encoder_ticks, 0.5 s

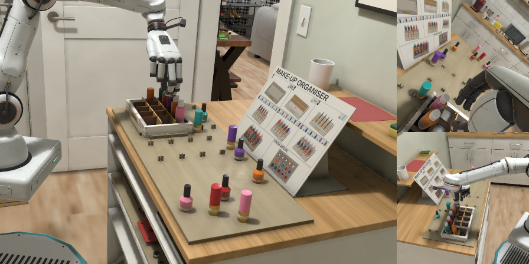R joints -44 16 87 -70 108 74, 532 268 166, -2 -1 -100, 48 -87 0, 34, tips 21 39 177, 34 94 178, 9 94 178, -14 57 94, -31 57 83. Torso joints 361. Camera 702 -1221 668, -3 92 -40, 99 7 8
1551,2228,3038,1252,3280,2890,34,21,39,177,34,94,178,9,94,178,-14,57,94,-31,57,83,361

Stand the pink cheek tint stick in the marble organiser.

1702,2177,3106,1289,3120,2840,34,21,39,177,34,94,178,9,94,178,-14,57,94,-31,56,85,361
